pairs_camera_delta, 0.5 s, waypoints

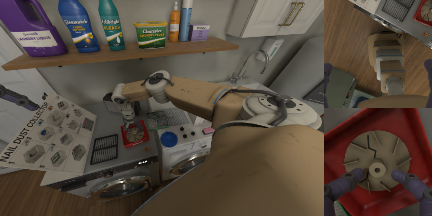R -182 148 705, -1 72 70, -99 -11 10, 38, tips 0 -28 146, 0 27 146. L -338 30 196, 0 72 70, 71 -49 51, 126, tips 0 75 146, 0 -74 147. Base. Head -45 44. Camera 645, 0 -72 -70

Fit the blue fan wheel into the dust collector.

R: position x=+68 y=-17 z=-32 rotation rx=-0.4 ry=+0.7 rz=-0.1 thumb thumb_x=+0 thumb_y=+0 thumb_z=+0 index index_x=+0 index_y=+1 index_z=+0 | L: position x=+0 y=+0 z=+0 | base forward=+0 left=+0 turn_left=+0.0
